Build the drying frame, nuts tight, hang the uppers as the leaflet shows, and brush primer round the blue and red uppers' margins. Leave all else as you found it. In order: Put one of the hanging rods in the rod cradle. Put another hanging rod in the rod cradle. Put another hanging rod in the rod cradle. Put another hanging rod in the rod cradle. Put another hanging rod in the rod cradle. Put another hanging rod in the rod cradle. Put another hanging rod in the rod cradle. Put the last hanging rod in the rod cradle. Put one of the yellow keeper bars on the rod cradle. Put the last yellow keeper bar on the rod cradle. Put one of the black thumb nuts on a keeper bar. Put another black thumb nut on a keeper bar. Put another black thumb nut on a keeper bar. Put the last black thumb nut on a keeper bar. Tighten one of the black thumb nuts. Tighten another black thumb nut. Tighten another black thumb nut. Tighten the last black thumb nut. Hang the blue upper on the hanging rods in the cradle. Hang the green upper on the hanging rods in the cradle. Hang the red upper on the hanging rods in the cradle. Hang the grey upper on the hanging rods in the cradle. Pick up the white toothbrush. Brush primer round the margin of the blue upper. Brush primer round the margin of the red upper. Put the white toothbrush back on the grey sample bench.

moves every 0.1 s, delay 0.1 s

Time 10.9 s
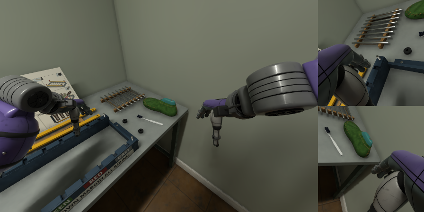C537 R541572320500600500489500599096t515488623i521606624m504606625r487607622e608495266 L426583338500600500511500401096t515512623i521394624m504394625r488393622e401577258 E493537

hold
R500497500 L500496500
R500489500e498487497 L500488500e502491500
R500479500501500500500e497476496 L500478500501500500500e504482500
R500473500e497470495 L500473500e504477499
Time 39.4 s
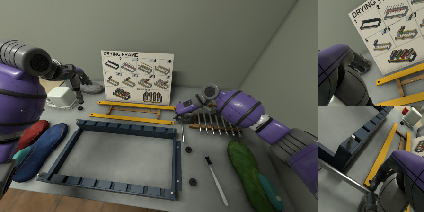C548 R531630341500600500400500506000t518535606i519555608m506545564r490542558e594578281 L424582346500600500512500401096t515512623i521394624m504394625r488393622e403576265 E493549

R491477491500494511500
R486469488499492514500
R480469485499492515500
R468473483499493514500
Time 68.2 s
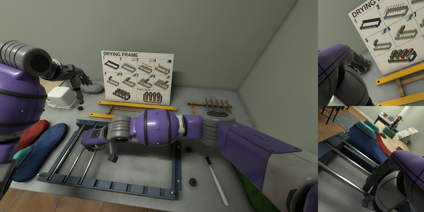C548 R435623302476597504404476511009t515534624i524559626m507559626r490543556e545578299 L424582346500600500512500401096t515512623i521394624m504394625r488393622e403576264 E493549

Rt500495500r500499505
Rr500497506
Rr500498506
Rr500499505
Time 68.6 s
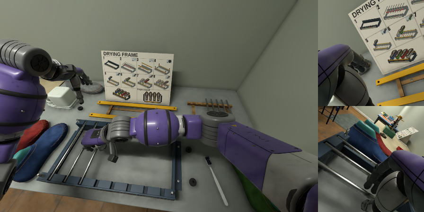C548 R435623302476597504404476511020t515529624i524564626m507564626r490541561e544578299 L424582346500600500512500401096t515512623i521394624m504394625r488393622e403576265 E493549

Rr500500504
R500498500
R500486500
R504474502
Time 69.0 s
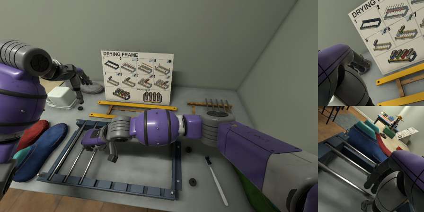C548 R435622302476597504404476511020t515529624i524564626m507564626r490540566e544578299 L424582346500600500512500401096t515512623i521394624m504394625r488393622e403576265 E493549

R518474509e518483513
R533482517500499500500
R544491522
R548498524500499499500
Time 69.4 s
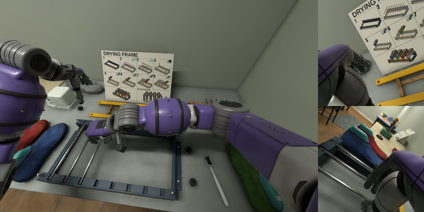C548 R445612306476597504404476510020t515529624i524564626m507564626r490540566e552572303 L424582346500600500512500401096t515512623i521394624m504394625r488393622e403576264 E493549

R549501524
R551502525500499499500
R551502525500499499500
R550502525
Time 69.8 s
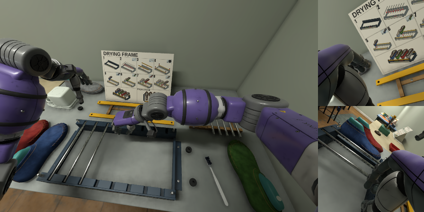C548 R466613317477597504403476509020t515529624i524564626m507564626r490540566e572565303 L424582346500600500512500401096t515512623i521394624m504394625r488393622e403576265 E493549

R550501525500499499500
R550502525
R550502525500499498500e529487488
R551502524e526490486
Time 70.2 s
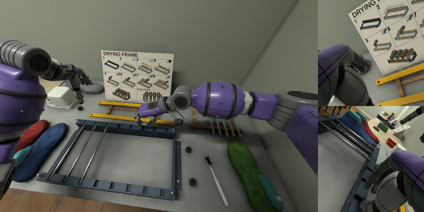C548 R488613327478597504403477508020t515529624i524564626m507564626r490540566e588559299 L424582346500600500512500401096t515512623i521394624m504394625r488393622e403576264 E493549

R550503522499499498500e523494485
R550504520499499498500e520497485
R550505519500500497500e518497486
R552506519500501496500e517496487
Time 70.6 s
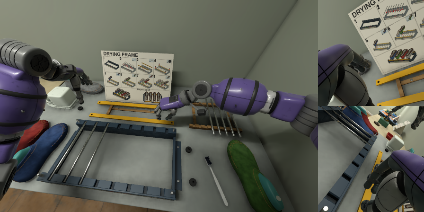C548 R510615337480598503402480507020t515529624i524564626m507564626r490540566e598556292 L424582346500600500512500401096t515512623i521394624m504394625r488393622e403576264 E493549

R553507517499501496500e514496488
R552507515499500495500e511496490
R551507515499501495500e510495491
R553509514499501495500
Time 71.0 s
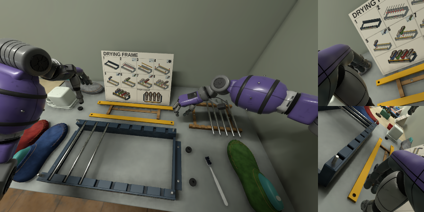C548 R533618344486599502401486508020t515529624i524564626m507564626r490540566e604554287 L424582346500600500512500401096t515512623i521394624m504394625r488393622e403576265 E493549

R552508514500501495500
R553508514499501494500
R553509514499501494500
R551508514499501495500
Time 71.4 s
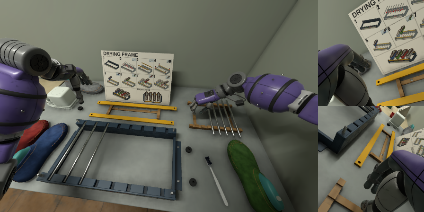C548 R556621349494600501401494510020t515529624i524564626m507564626r490540566e607553284 L424582346500600500512500401096t515512623i521394624m504394625r488393622e403576265 E493549

R545507512499501495500e497497505
R536505510499501496500
R520503505
hold
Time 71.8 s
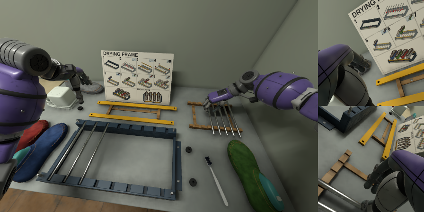C548 R574623354499600500401499511020t515529624i524564626m507564626r490540566e606553286 L424582346500600500512500401096t515512623i521394624m504394625r488393622e403576264 E493549

hold
hold
R500511502500501499500
R500521503
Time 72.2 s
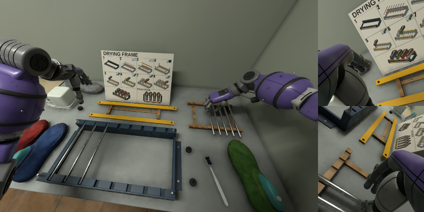C548 R574624354499600500401499511020t515529624i524564626m507564626r490540566e606553286 L424582346500600500512500401096t515512623i521394624m504394625r488393622e403576265 E493549

R499522502
R499515501
R500509500
hold
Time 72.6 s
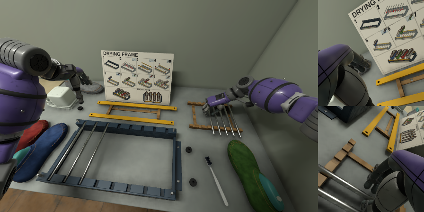C548 R574632354500600500401500512020t515529624i524564626m507564626r490540566e602557288 L424582346500600500512500401096t515512623i521394624m504394625r488393622e403576265 E493549

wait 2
Rt500505500i500494500m500494500
hold
Rt500505500i500494500m500494500
Rt500504500i500494500m500494500
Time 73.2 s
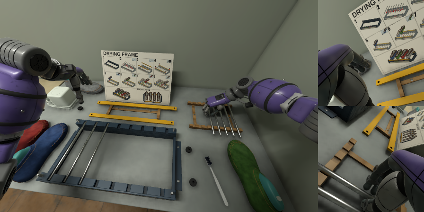C548 R574632354500600500401500512013t515532624i524560626m507560626r490540566e602557288 L424582346500600500512500401096t515512623i521394624m504394625r488393622e403576265 E493549

Rt500504500i500494500m500494500
Rt500499500i500494500m500496500
Rt500504499i499498499m499498499
Rt501511496i498497498m499496497r500500498
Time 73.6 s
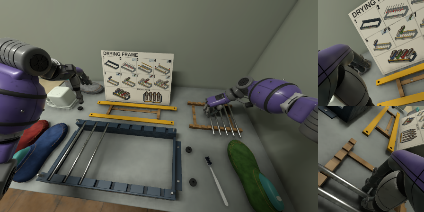C548 R574632355500600500401500512007t515533625i525555626m507555627r490540566e602557288 L424582346500600500512500401096t515512623i521394624m504394625r488393622e403576265 E493549

Rt501518494i498495497m499495496r500500497
Rm500494496
Ri499493497m500493496r500500497
Rt502514495r500500497
